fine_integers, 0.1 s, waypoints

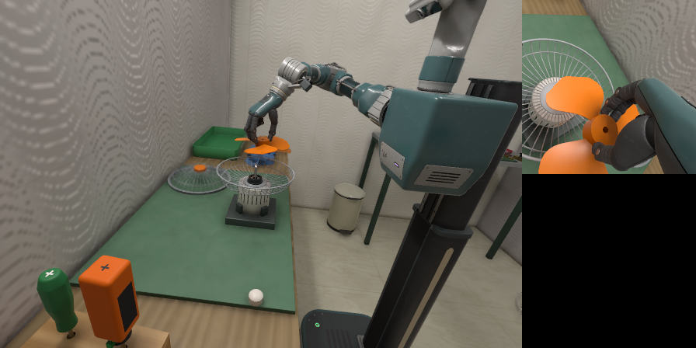R 444 -140 242, -4 -3 -100, 87 50 -5, 36, tips 15 21 124, 24 72 126, 7 71 125, -10 42 56, -22 42 51. Base. Camera 420 621 464, 2 -91 -42, -99 -6 8
44433,-14001,24246,-15598,-26988,702,3583,1536,2058,12433,2437,7165,12555,650,7119,12529,-1028,4182,5643,-2190,4200,5106,0,0,0

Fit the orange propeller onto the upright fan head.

45180,-6277,23263,-15600,-26983,629,2068,1632,3461,12134,2239,6463,12355,619,6341,12298,-1026,4367,5558,-2138,4166,5145,-41,15,7
